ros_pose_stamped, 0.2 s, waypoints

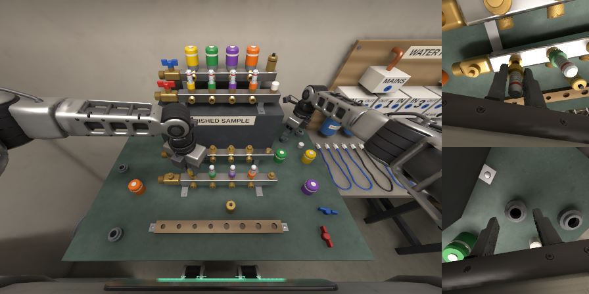R 600 -305 849, 8 9 -99, 71 -71 -1, 53. L 372 98 909, 0 0 -100, -42 -91 0, 23. Base. Head 0 50. Camera 117 0 1331, 64 0 -77, 0 -100 0
right_pose: {position: {x: 0.5996, y: -0.3051, z: 0.8489}, orientation: {x: -0.922, y: -0.382, z: -0.053, w: 0.027}}
right_gripper: {position: 0.0530}
left_pose: {position: {x: 0.3720, y: 0.0979, z: 0.9093}, orientation: {x: 0.976, y: -0.217, z: 0.003, w: 0.001}}
left_gripper: {position: 0.0234}
base: {forward: 0.0000, left: 0.0000, turn_left: 0.000}
head: {pan: 0.000, tilt: 0.874}

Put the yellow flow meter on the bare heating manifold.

right_pose: {position: {x: 0.6025, y: -0.3021, z: 0.8448}, orientation: {x: -0.922, y: -0.382, z: -0.055, w: 0.024}}
left_pose: {position: {x: 0.3722, y: 0.0979, z: 0.9092}, orientation: {x: 0.976, y: -0.217, z: 0.002, w: 0.001}}
left_gripper: {position: 0.0003}
base: {forward: -0.0001, left: 0.0000, turn_left: 0.000}
head: {pan: -0.001, tilt: 0.871}
